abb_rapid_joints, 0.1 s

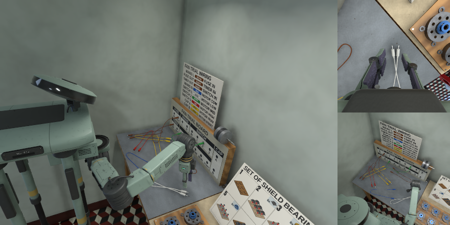R joints 89 104 -73 105 -78 100 -115, 626 -274 89, 8 -9 -99, -72 -70 0, 41. Torso joints 529. Base. Camera 185 -874 867, 40 79 -46, 90 -42 7
MoveAbsJ [88.7,104.1,-72.6,105.4,-77.8,99.6,-114.5], vmax, fine, tool0;
g_MoveTo 40.9;
Set_torso [528.6];
Set_base [0.0,0.0,0.0];

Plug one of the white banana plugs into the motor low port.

MoveAbsJ [87.8,103.3,-73.3,104.1,-77.9,99.6,-116.5], vmax, fine, tool0;
g_MoveTo 25.9;
